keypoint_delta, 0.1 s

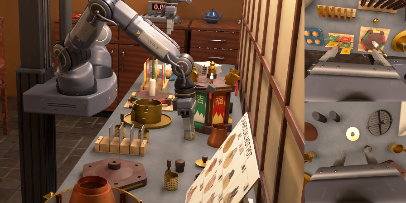R 143 532 1467, 15 99 -3, -22 0 -98, 58. L 99 320 2341, 0 100 0, -13 0 -99, 110. Base. Camera 651, 1 28 96, 100 -4 0

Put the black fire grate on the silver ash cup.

R526503440506500499505500499 L500500500 B500500500
